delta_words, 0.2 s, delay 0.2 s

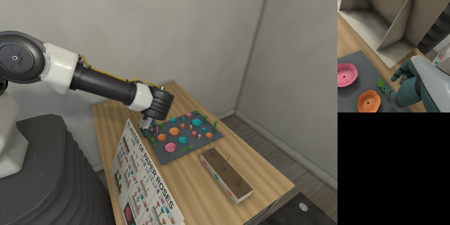R -120 641 583, 17 98 -13, -61 0 -79, 11, tips 15 28 124, 15 65 126, 6 44 74, -10 40 66, -21 39 59. Base. Camera 697, -3 63 77, 100 5 0

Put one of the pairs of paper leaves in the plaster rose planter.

R right 5 down 21 near 3t500500500i500501500m500500500r500500500l500500500 B500500500
